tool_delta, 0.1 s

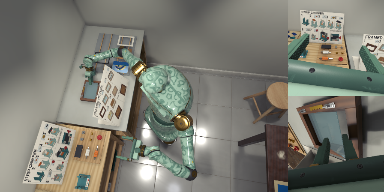R -577 1605 713, -9 79 -61, 11 61 78, 28. L -229 1264 126, -96 19 19, 21 14 97, 110. Base. Camera 1659, -7 94 34, 100 7 0

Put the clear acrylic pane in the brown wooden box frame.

R500504484499500500500 L500500500 B500500500
